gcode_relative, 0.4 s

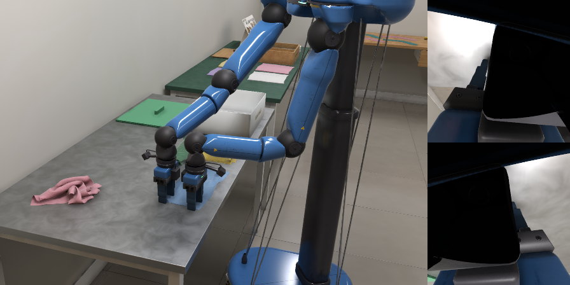R 555 112 813, -1 -2 -100, 58 81 -3, 47. L 465 175 813, -2 -2 -100, -57 -82 3, 48. Base. Camera 752 1527 1612, -23 -90 -38, -97 23 4

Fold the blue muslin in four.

T1 G91 G1 X0.6 Y-0.3 Z0.7 A-0.1 B0.1 C0.0 S41.4
T2 G91 G1 X-0.2 Y0.1 Z0.3 A0.2 B0.0 C-0.2 S42.1
